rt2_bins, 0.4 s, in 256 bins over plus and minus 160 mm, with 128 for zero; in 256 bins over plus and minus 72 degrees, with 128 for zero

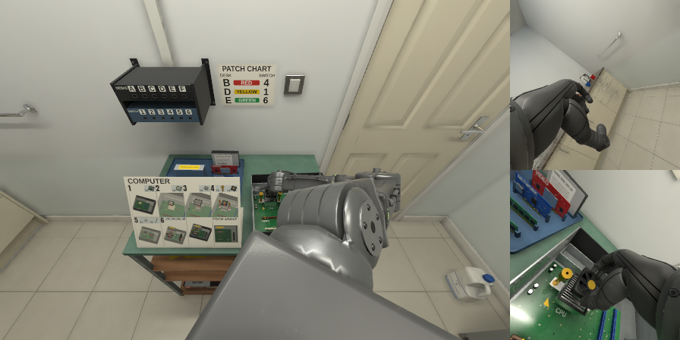R 292 -567 92, 0 -1 -100, 52 -86 1, 44, tips 12 10 105, 19 67 105, 5 67 105, -9 36 47, -18 35 43. L 531 300 377, 41 8 -91, -90 15 -40, 28, tips 13 -11 91, 13 -67 92, 5 -36 62, -8 -34 55, -18 -33 50. Base. Head -60 46. Camera 93 -71 772, 35 -61 -72, -87 -50 0

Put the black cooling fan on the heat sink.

0 128 130 126 128 128 128 163 128 128 128 128 128 128 128 128 128 128 128 128 128 128 128 127 128 128 128 128 128 165 128 128 128 128 128 128 128 128 128 128 128 128 128 128 128 128 128 128 128 128
